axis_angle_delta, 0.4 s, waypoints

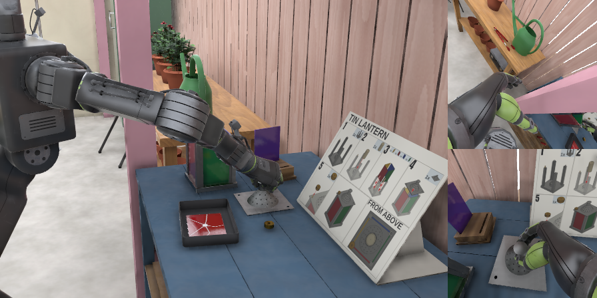R 537 -374 860, 35 45 -82, 79 -61 0, 19, tips 15 29 124, 24 62 125, 6 64 124, -10 40 63, -21 39 57. L 328 323 1132, 31 -83 -46, -79 -50 37, 96, tips 15 12 123, 21 -106 124, 4 -106 125, -13 -107 122, -28 -104 102. Base. Camera -386 -1243 1427, 62 70 -34, 75 -66 0

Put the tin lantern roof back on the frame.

right position: 0.0 0.0 5.1; rotation: -0.85 -0.47 -0.22 0.2; gripper: 0.5; thumb: 0.2 2.0 -0.7; index: -0.1 -1.0 -0.3; middle: 0.0 -0.8 -0.3; ring: 0.0 0.0 -0.5; little: 0.0 0.0 -0.4
left position: 0.0 0.0 0.0; rotation: 0.23 -0.96 -0.15 0.1
base: 0.0 0.0 0.0
